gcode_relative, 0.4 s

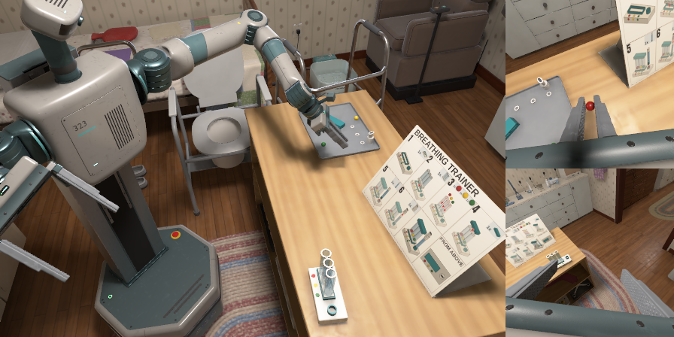R 483 -264 1251, 74 27 -62, 12 -95 -28, 128. L 558 614 885, 56 32 -77, 50 -87 0, 18. Base. Camera 975 -360 1780, -48 53 -70, 79 61 -7

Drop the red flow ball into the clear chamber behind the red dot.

T1 G91 G1 X0.3 Y-0.2 Z-0.2
T2 G91 G1 X38.1 Y-91.2 Z12.6 A-0.2 B0.3 C-6.9 S15.6
